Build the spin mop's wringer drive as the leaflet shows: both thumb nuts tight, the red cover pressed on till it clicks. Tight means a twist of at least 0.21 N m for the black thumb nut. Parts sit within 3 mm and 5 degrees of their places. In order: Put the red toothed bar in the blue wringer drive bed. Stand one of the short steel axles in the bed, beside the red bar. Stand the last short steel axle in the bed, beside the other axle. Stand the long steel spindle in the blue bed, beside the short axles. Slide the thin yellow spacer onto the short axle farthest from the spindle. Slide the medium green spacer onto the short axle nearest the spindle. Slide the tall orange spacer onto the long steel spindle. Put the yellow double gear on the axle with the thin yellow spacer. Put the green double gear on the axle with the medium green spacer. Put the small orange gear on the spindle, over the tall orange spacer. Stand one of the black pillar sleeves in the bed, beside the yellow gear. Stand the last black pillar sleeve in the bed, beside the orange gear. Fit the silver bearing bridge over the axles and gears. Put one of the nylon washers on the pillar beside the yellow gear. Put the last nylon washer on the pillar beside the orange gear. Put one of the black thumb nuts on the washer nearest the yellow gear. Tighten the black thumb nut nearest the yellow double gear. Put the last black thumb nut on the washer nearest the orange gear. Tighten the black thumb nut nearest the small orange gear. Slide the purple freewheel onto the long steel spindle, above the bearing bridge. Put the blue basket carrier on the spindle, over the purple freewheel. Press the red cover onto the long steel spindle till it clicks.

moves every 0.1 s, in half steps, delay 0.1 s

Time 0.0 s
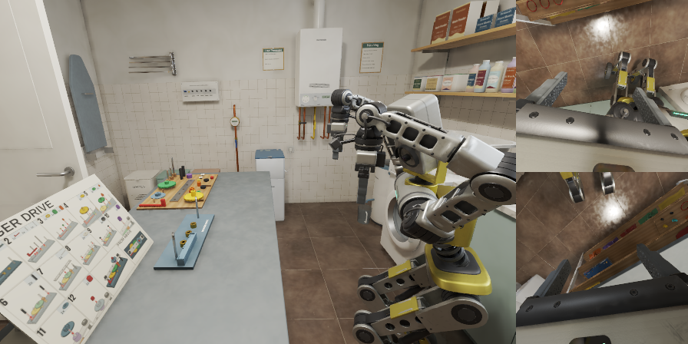C517 R578563491500600500457500410110e638532522 L570570411500600500543500590110e619544366

hold
R500498500 L500498500
R500490500e500490500 L500490500e500490500
R500480500e500478500 L500480500e500478500
R500470500e500468500 L500470500e500468500
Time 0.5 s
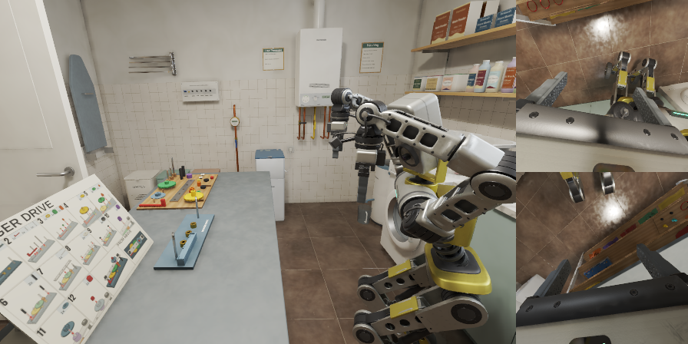C517 R578561491500600500457500410110e638532522 L570569411500600500543500590110e619543366

R500462500e500462500 L500462500e500462500
R500454500e499458498 L500454500e498458501
R500448500e498458497 L500448500e499454503
R500450500e498458497 L500448500e500454504
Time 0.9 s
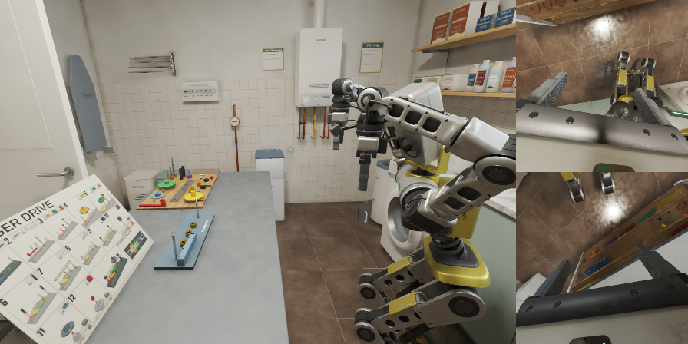C517 R578552491500600500457500410110e638524521 L570560411500600500543500590110e619535366

R500456500e499458498 L500454500e501456502
R500458500e500458500 L500460500e500458500
R500458500e498458501 L500460500e500458500
R500460500e499458503 L500460500e499460498
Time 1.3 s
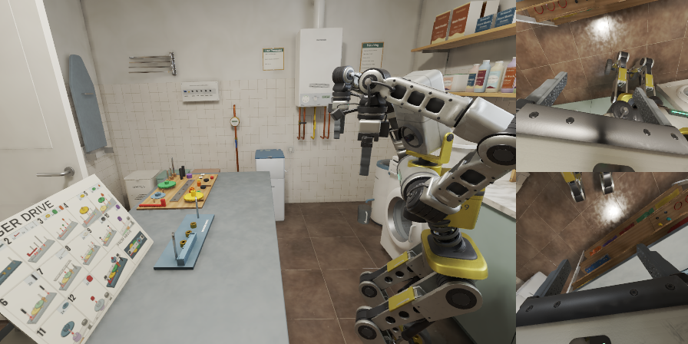C517 R578542491500600500457500410110e638515521 L570550411500600500543500590110e619525367

R500460500e501458502 L500458500e500460500
R500460500e500458500 L500460500e500460500
R500458500e500458500 L500460500e500458500
R500456500e500458500 L500458500e500458500
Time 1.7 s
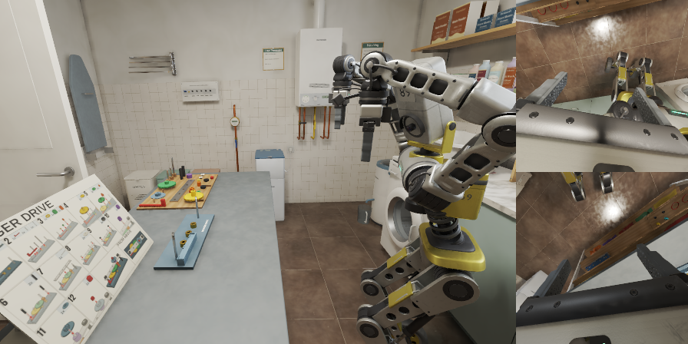C517 R578533491500600500457500410110e638506521 L570541411500600500543500590110e619517367

R500458500e500458500 L500458500e500458500
R500460500e500458500 L500458500e500458500
R500458500e500458500 L500458500e500458500
R500458500e500458500 L500458500e500458500
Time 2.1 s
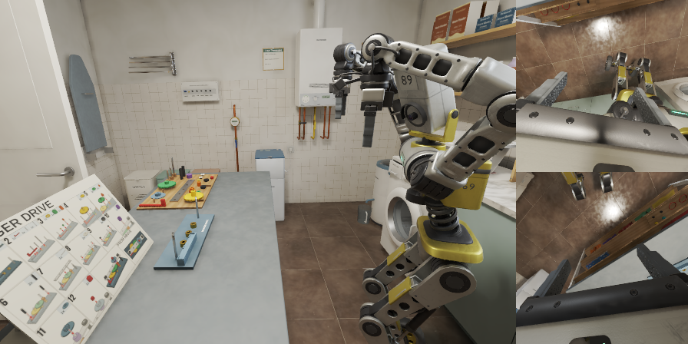C517 R578524491500600500457500410110e638497521 L570532411500600500543500590110e619507367

R500460500e500458500 L500460500e500458500
R500458500e500458500 L500458500e500458500
R500458500e500458500 L500458500e500458500
R500460500e500458500 L500460500e502460499
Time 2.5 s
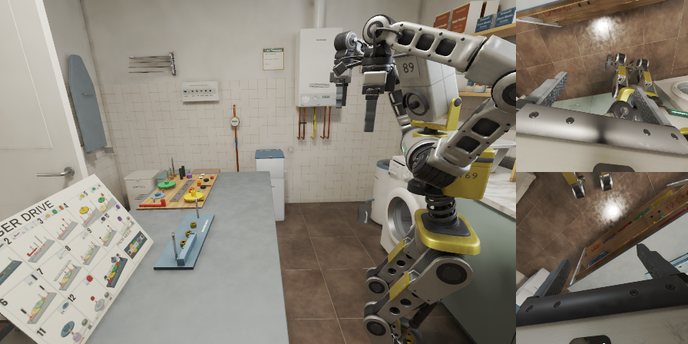C517 R578515491500600500457500410110e638488521 L570522411500600500543500590110e619498367

R500460500e500458500 L500460500e500460500
R500460500e500458500 L500460500e500460500
R500464500e501458502 L500464500e501462497
R500472500e503458505 L500474500e501466494
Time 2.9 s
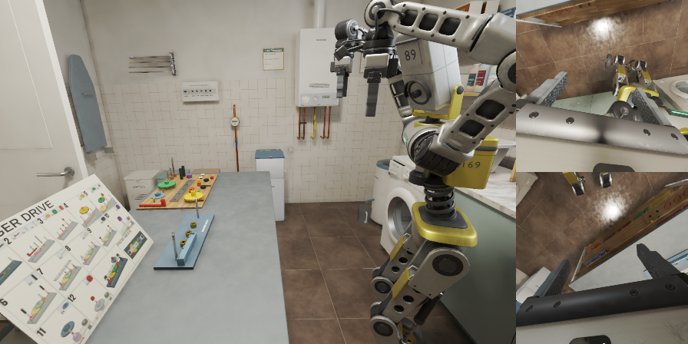C517 R578506491500600500457500410110e638479521 L570514411500600500543500590110e619489367

R500482500e503472505 L500484500e500478496
L500492500
hold
hold
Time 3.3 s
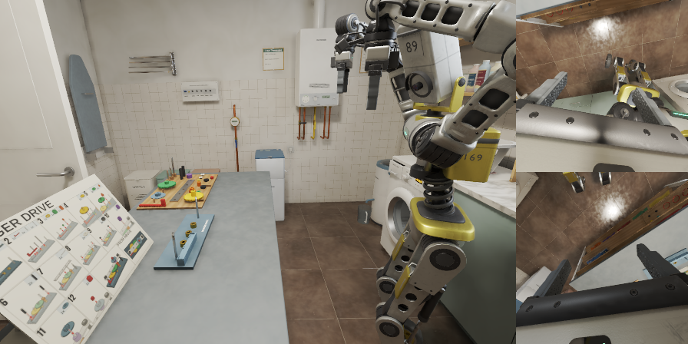C517 R578504491500600500457500410110e638473522 L570511411500600500543500590110e619485366

hold
hold
R494500506500502500500 L500500500
R483500521497510502500
R463502543494522506500e480512532
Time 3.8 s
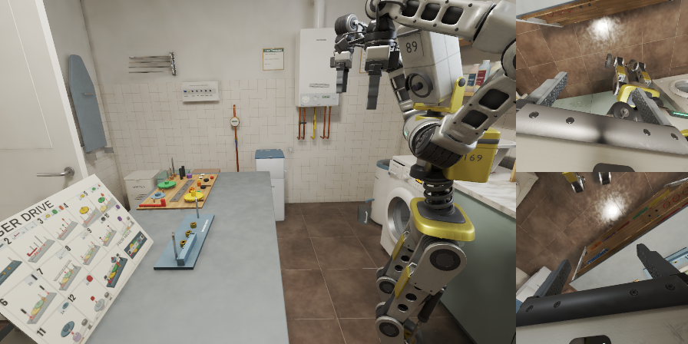C517 R577503492500600500455499410110e638473522 L570511411500600500543500590110e619485366

R445508569493534507500e469522548
R432516597490544507500e462534558
R424530621490554507500e458544568
R420546642489564505500e458554575
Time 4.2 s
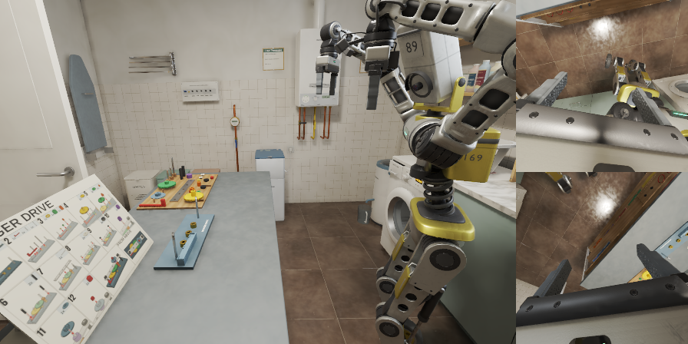C517 R565506508494600494433492426110e632478531 L570511411500600500543500590110e619485366

R425566663491572504500e458564579
R437588679494578499500e464574581
R455606684497580495500e471578576
R474614681499580491500e478580569
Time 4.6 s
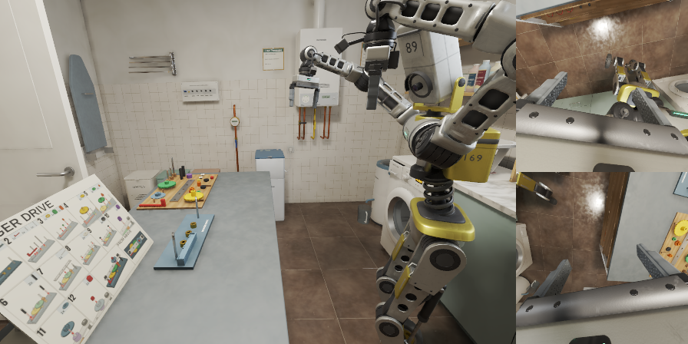C517 R550522544490599492405488473110e623492548 L570511411500600500543500590110e619485366

R494618668502574489500e486578559
R514612646504564488500e495568551
R523596621507554488500e499558539
R524572589506540491500e501544531
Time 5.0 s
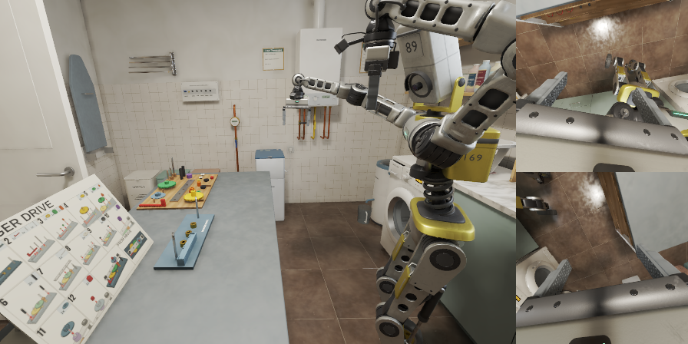C517 R550547578496600497403497524110e620508561 L570511411500600500543500590110e619485366

R518544553506524494500
R508518523503510498500
R502504506502502499500
R500500500
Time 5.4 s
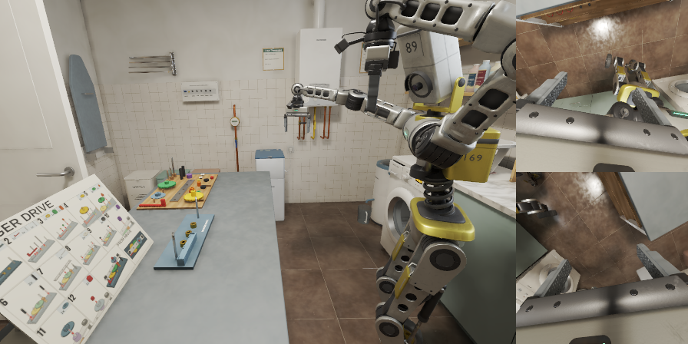C517 R553555588500600500408500539110e620515565 L570511411500600500543500590110e619485366

hold
hold
B505500505
B516500518
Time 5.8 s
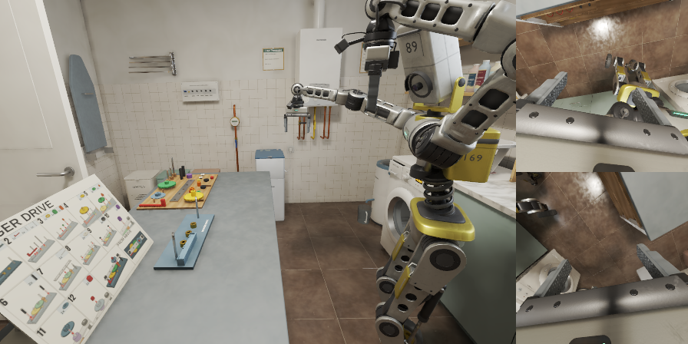C517 R553555588500600500408500539110e620515565 L570511411500600500543500590110e619485366

B530501534
R492504498 L493502500 B543502549
L494502499 B553503560
B559503567
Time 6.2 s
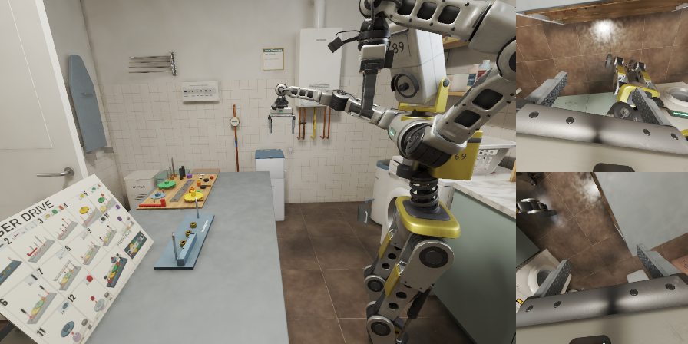C517 R526555581500600500404500528110e600515565 L564511406500600500533500595110e618485367

R497500499 B561504569
R499500498 B560504567
B554503562
B545502552
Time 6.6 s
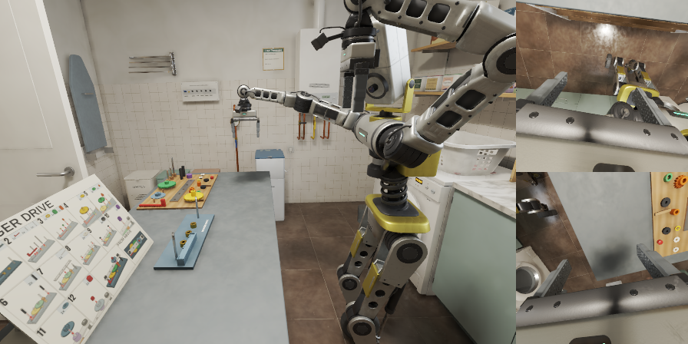C517 R480555560500600500400500508110e556515560 L551511397500600500513500599110e613485370

B534502539
R504496502 B521501524
R504498502 B508500510
R505498504 L504498502 B500500506
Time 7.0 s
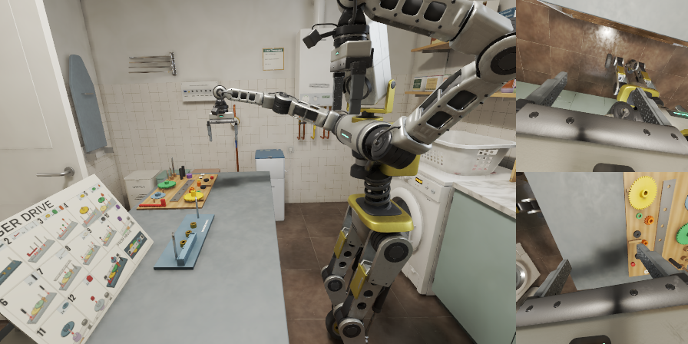C517 R458555546500600500400500497110e530515552 L546511391500600500503500600110e610485371

B500500512
B502500522
B504500531
L499502498 B505500539
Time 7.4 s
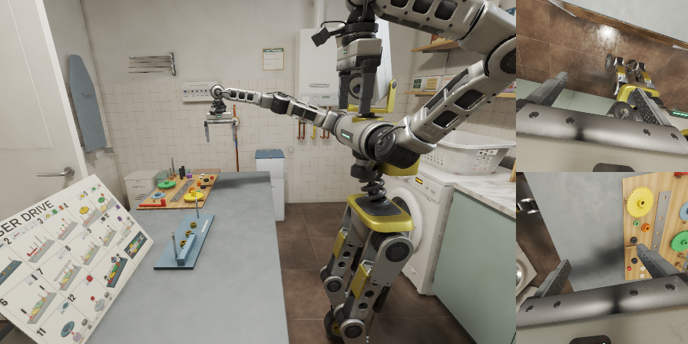C517 R455555540500600500400500493110e526515550 L550511389500600500498500600110e613485371

R502498499 B507500546
R501500497 B507500553
L499500498 B508500559
R499500498 B508501565
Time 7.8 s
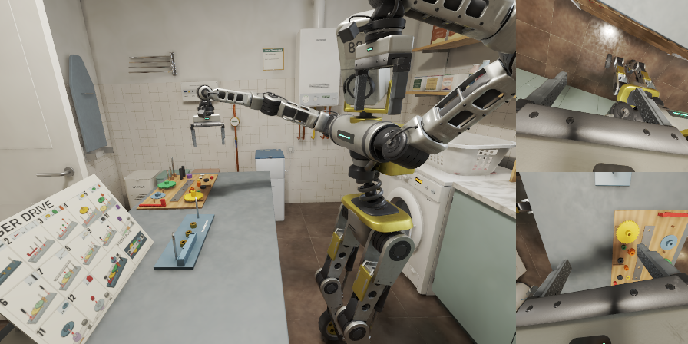C517 R445555517500600500402500478110e514515538 L560511382500600500484500599110e625485373

B509501570
B509501574
R499500498 B509500578
B509500581
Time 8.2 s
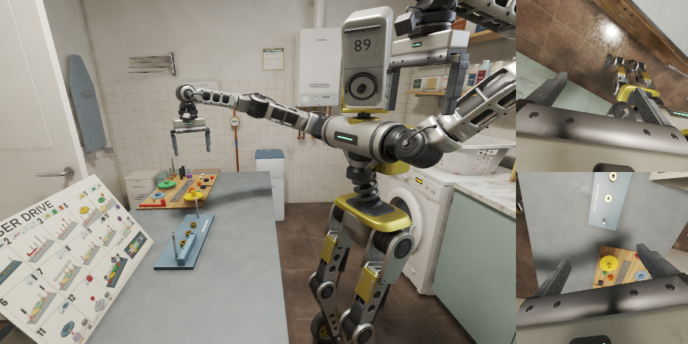C517 R435555481500600500409500458110e499515517 L577511373500600500463500593110e641485378

R502500499 B510501583
B511501583
B510501583
B510501582
